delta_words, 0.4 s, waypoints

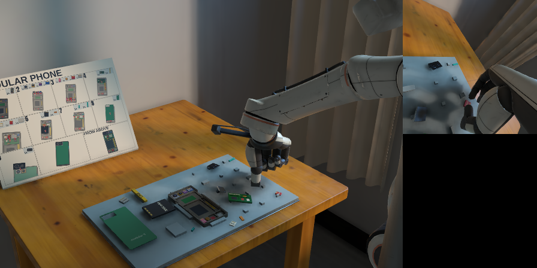R 158 741 1178, 1 100 -1, 27 0 96, 6, tips 24 47 155, 25 87 156, 9 61 106, -14 57 94, -30 55 84. Camera 1511, 0 45 89, 100 0 0

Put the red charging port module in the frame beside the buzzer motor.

R left 1 down 8 tipaway 0 open 1t501500500i500500500m500500500r500500499l500501499
